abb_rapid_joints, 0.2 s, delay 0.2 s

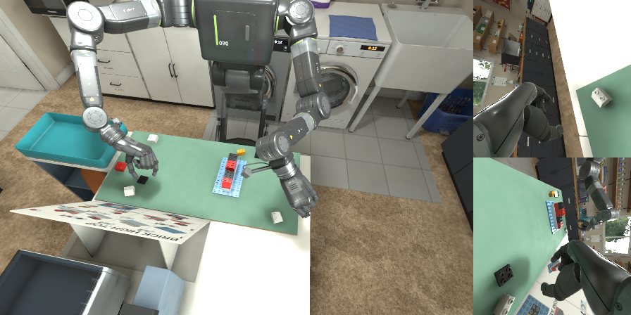R joints 105 41 -139 76 -1 38 35, 573 -220 102, 56 17 -81, -30 95 -1, 31, tips 15 15 124, 15 78 125, 6 44 74, -10 40 66, -21 39 59. L joints 53 19 -37 73 -4 -100 30, 597 305 109, -20 44 -87, -92 -40 0, 31, tips 15 -15 124, 15 -78 125, 6 -43 74, -10 -41 66, -21 -39 60. Torso joints 379. Base. Camera 930 170 781, -57 -11 -81, -18 98 -1
T_ROB_R: MoveAbsJ [104.8,41.3,-138.8,75.8,-1.1,37.7,34.9], vmax, fine, tool0;
T_ROB_R: g_MoveTo 30.9;
T_ROB_R: Set_thumb [14.6,14.9,124.0];
T_ROB_R: Set_index [14.7,77.9,125.1];
T_ROB_R: Set_middle [6.4,43.6,73.9];
T_ROB_R: Set_ring [-10.1,40.4,65.8];
T_ROB_R: Set_little [-21.5,38.8,59.5];
T_ROB_L: MoveAbsJ [53.0,18.8,-37.2,72.9,-3.8,-99.8,30.0], vmax, fine, tool0;
T_ROB_L: g_MoveTo 30.7;
T_ROB_L: Set_thumb [14.7,-15.0,124.4];
T_ROB_L: Set_index [14.6,-78.2,125.2];
T_ROB_L: Set_middle [6.4,-43.3,74.3];
T_ROB_L: Set_ring [-9.6,-40.6,65.7];
T_ROB_L: Set_little [-21.1,-38.7,59.8];
Set_torso [379.5];
Set_base [0.0,0.0,0.0];

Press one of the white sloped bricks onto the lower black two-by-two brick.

T_ROB_R: MoveAbsJ [89.6,40.3,-123.6,49.9,-10.2,59.4,30.8], vmax, fine, tool0;
T_ROB_R: g_MoveTo 30.8;
T_ROB_R: Set_thumb [14.1,14.5,124.0];
T_ROB_R: Set_middle [6.4,43.7,74.0];
T_ROB_R: Set_ring [-10.1,40.4,65.3];
T_ROB_R: Set_little [-21.2,38.8,59.5];
T_ROB_L: MoveAbsJ [52.9,18.8,-37.2,72.9,-3.9,-99.7,30.0], vmax, fine, tool0;
T_ROB_L: g_MoveTo 31.1;
T_ROB_L: Set_thumb [14.1,-14.5,124.3];
T_ROB_L: Set_index [14.6,-77.9,125.2];
T_ROB_L: Set_middle [6.5,-43.3,74.4];
T_ROB_L: Set_little [-20.8,-38.6,59.8];
Set_torso [380.3];
